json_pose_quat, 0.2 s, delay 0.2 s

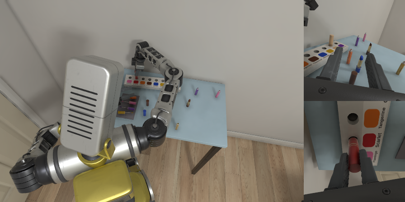R 574 -311 82, 5 20 -98, -97 24 0, 18. L 393 -223 149, -2 -100 0, -100 2 1, 40. Base. Camera -216 -89 999, 50 -22 -84, -35 -94 3
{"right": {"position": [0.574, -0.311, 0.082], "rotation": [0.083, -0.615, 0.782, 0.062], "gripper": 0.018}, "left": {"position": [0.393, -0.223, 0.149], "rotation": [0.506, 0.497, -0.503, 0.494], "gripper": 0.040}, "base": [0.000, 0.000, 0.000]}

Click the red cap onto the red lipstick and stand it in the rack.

{"right": {"position": [0.574, -0.311, 0.072], "gripper": 0.000}}
